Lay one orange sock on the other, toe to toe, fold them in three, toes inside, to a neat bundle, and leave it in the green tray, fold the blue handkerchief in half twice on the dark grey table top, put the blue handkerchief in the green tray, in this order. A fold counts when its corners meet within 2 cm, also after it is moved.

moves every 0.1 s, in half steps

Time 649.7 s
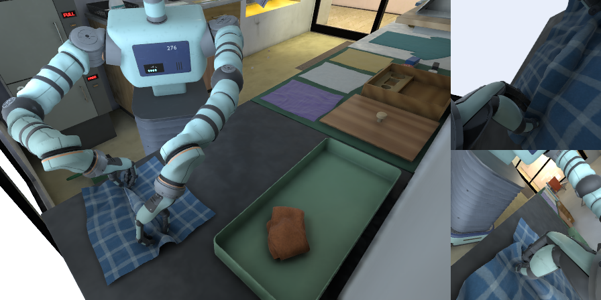C540 R432627368501600500577499564000t512529605i518540605m504539605e362589398 L461627330508599486578503563022t512479605i518444605m503445605e501576417

Lt501495500i500504500m500505500
Lt501495500i500504500m500505500
Lt501495500i500504500m500505500
Lt501494500i500505500m500505500
Lt501494500i500505500m500505500
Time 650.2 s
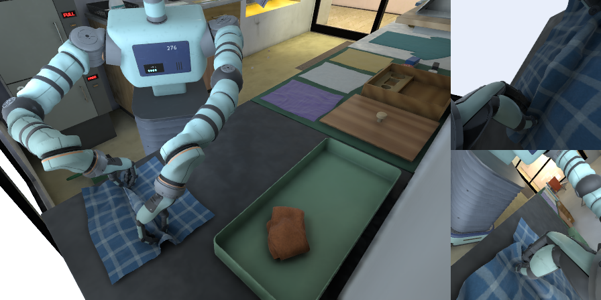C540 R432627368501600500577499564000t512529605i518540605m504539605e362589398 L461627330508599486578503563011t512475605i518450605m503452606e500576417

Lt501493500i500505500m500506500
Lt501492500i500505500m500506500
Lt501492499i500505500m500506500
Lt501491499i500506500m500506500
Lt501490499i500506499
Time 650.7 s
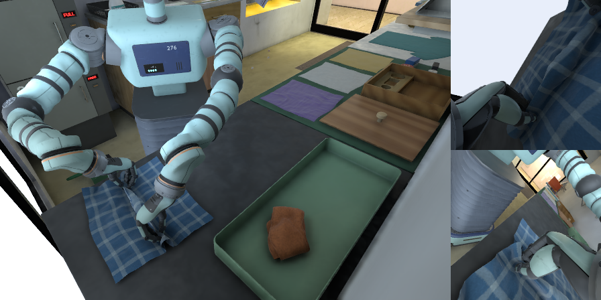C540 R432627368501600500577499564000t512529605i518540605m504539605e362589398 L461627329508599486578503563000t512470606i518457606m503460607e500576417

Li500506498m500503499
Lt501491499i499503499
Lt501490497i499505498m501504497
Lt502486495i498508497m501506497
Lt502485495i499510496
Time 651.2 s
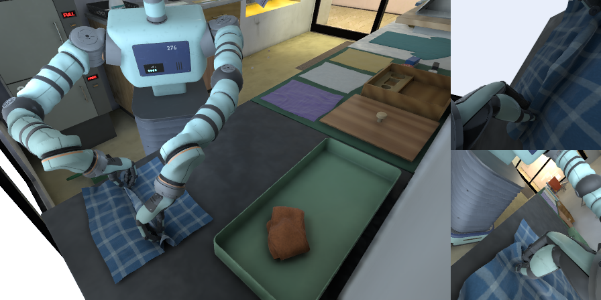C540 R432627368501600500577499564000t512529605i518540605m504539605e362589398 L461627329508599486578503563000t512468606i518459605m503459607e500576417

hold
hold
hold
R499484506500502500500 L501486504500502500500i497507497
R502462509500506500500 L499464506500504500500
R503444513500506500500 L501442507500506500500e503466498
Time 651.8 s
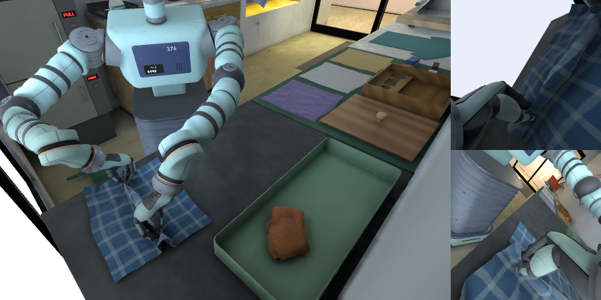C540 R432623368501600500578499562000t512529605i518539605m504539606e360587398 L460623329508599487579502561000t511468606i518459605m503460607e502574417

R505436519500506500500 L500434513499506498500t502486496
R505432519500508500500 L500430513499506498500t502485496
R506432518500508500500 L502430512502506499500
R506430518503506500500 L503430513503506500500
R506426521503508500500 L500426516500506500500i498509496
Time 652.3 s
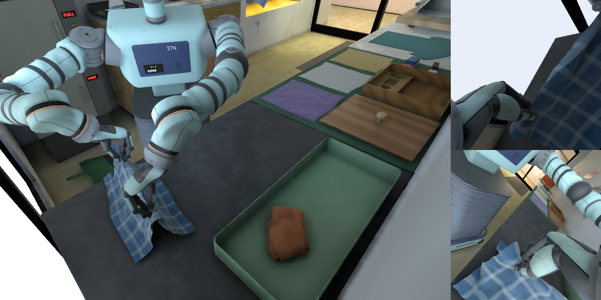C540 R434604373501600501582499557000t512529605i518539605m504539606e358577397 L460604331508599487582501557000t511467606i518458606m503459607e504564416

R510426528500510500500 L499426521500508500500
R513432536500512500500 L500432528500512500500
R515454544502514499500 L497452535500516500500
R516478546502514499500 L497476535500516500500i500510496
R511492530500510500500 L499492521500510500500
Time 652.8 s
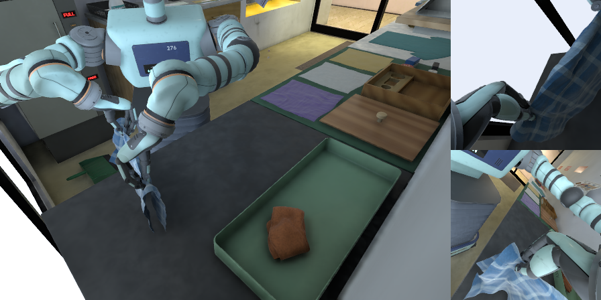C540 R437592383501600500588499547000t512529605i518539604m504539606e355570398 L458592338506599485589501546000t512467606i518458606m503459607e511558417

L502498509
hold
hold
hold
hold
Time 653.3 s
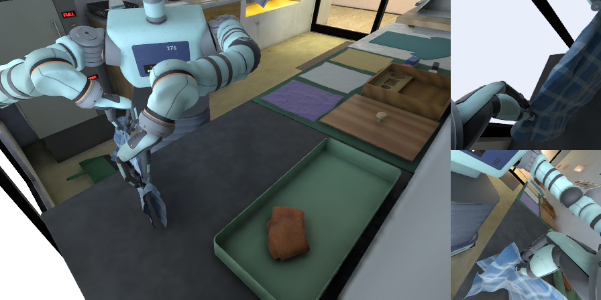C540 R437592383501600500589499546000t512529605i518539604m504539606e354570398 L458592338506599485589501546000t512467606i519458606m503459607e511558417

hold
L502498503
hold
hold
hold
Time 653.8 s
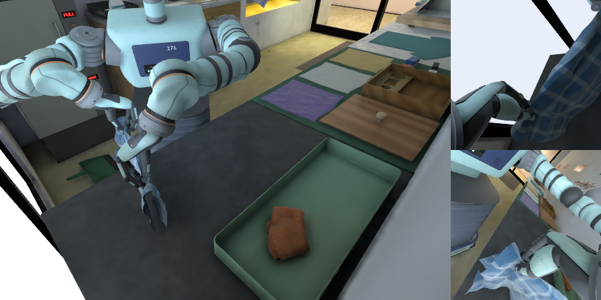C540 R437592383501600500589499546000t512529605i518539604m504539606e354570398 L458592338506599485589501546000t512467606i519458606m503459607e511558417

hold
hold
hold
hold
hold
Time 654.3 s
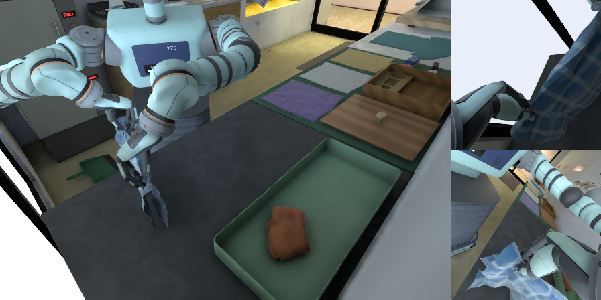C540 R437592383501600500589499546000t512529605i518539604m504539606e354570398 L458592338506599485589501546000t512467606i519458606m503459607e511558417

hold
hold
hold
hold
R520512512 L520512512
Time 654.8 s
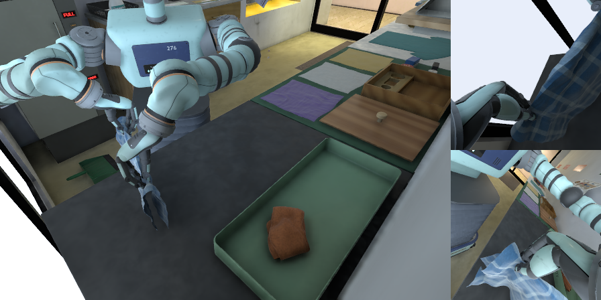C540 R438592383501600500589499546000t512529605i518539604m504539606e354570398 L458592339506599485589501546000t512467606i519458606m503459607e511558417

R537528521 L537528521e549514510
R552536527 L552536527500500503500
R556540529500500503500 L559540530
R558542531498500504500 L560542531498500504500
R559540532497500505500 L559540532497500505500
